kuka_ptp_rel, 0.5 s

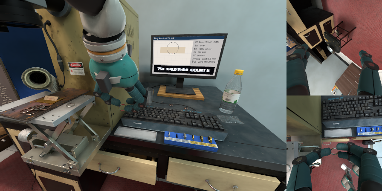R joints 108 52 -100 126 70 -84 -123, 424 -154 917, 36 -27 -89, -71 -70 -8, 13, tips 0 -16 129, 12 13 130, -12 15 131. L joints -48 18 -7 98 -14 19 -10, 94 321 613, 82 -8 -57, -41 61 -68, 126, tips 0 75 145, 12 -74 147, -12 -74 147. Torso joints 469. Base. Head -34 23. Camera 184 -52 1055, 76 -52 -39, -57 -82 0

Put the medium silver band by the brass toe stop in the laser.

R: PTP_REL {A1 8.61, A2 -21.71, A3 1.71, A4 -11.76, A5 2.42, A6 -12.78, A7 0.45}
R: GRIP(10.4)
R: SET_thumb({thumb_x 0.0, thumb_y -1.2, thumb_z 0.3})
